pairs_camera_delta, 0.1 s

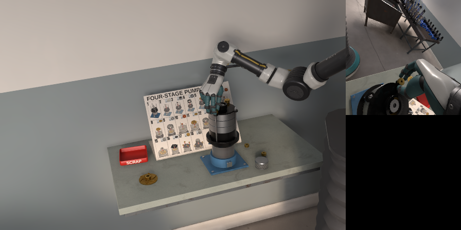R 167 -20 1414, 9 90 43, -56 40 -73, 21, tips 15 28 124, 24 64 125, 5 64 125, -10 43 56, -22 42 51. Base. Camera 880, -9 -90 -43

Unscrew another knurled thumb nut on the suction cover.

position x=+2 y=+0 z=+0 rotation rx=+2.4 ry=+24.3 rz=+11.4 grip=+6 thumb thumb_x=+0 thumb_y=-3 thumb_z=+0 index index_x=+0 index_y=+4 index_z=+0 middle middle_x=+1 middle_y=+4 middle_z=+0 ring ring_x=+0 ring_y=-1 ring_z=+5 little little_x=+0 little_y=-1 little_z=+4 | base forward=+0 left=+0 turn_left=+0.0
